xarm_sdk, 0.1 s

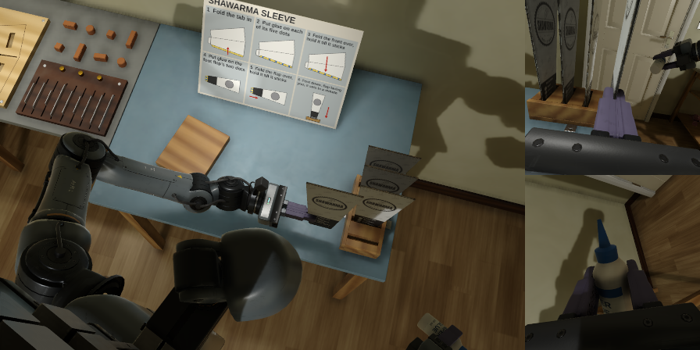R 410 -405 914, 78 -32 -54, -60 -14 -78, 39. L 469 4 924, 34 -94 -2, -94 -34 0, 2. Base. Camera 133 -94 2091, 28 20 -94, 58 -82 0
right.set_servo_cartesian([410.3, -404.9, 913.6, -124.5, -17.8, -100.5])
right.set_gripper_position(350)
left.set_servo_cartesian([468.9, 3.8, 924.3, -174.4, -88.8, -75.6])
left.set_gripper_position(20)
base.move(0.0, 0.0, 0.0)

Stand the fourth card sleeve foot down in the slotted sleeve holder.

right.set_servo_cartesian([410.9, -406.1, 914.5, -124.5, -17.8, -100.4])
right.set_gripper_position(9)
left.set_servo_cartesian([485.9, -41.5, 917.7, -176.4, -88.8, -73.5])
left.set_gripper_position(0)
base.move(0.1, -0.2, 0.0)
